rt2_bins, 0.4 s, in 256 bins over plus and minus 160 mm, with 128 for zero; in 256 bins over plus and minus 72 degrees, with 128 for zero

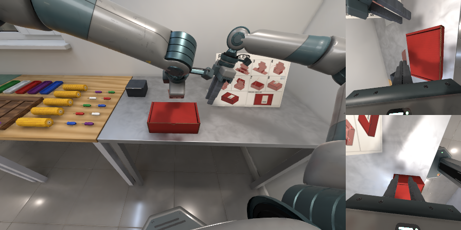R 545 -318 130, -2 22 -97, -96 28 9, 35. L 563 -154 200, 63 -18 -76, -73 21 -66, 0. Base. Camera 134 -24 484, 69 -18 -70, -26 -97 0

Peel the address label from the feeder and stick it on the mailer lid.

0 128 128 128 128 128 128 185 126 127 128 128 128 128 254 128 128 128
